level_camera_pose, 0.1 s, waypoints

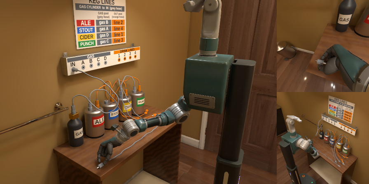R -179 695 952, -27 79 -55, -79 15 60, 13, tips 15 27 124, 15 67 125, 6 44 74, -10 40 66, -21 39 59. Base. Camera 727, 0 32 95, 100 -1 0
R455674488473579445421515560013t500500500i500500500m500500500r500500500l500500500 B500500500

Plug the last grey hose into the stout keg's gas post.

R455676488473579445420513559012t500501500i500500501m500500499l501500500
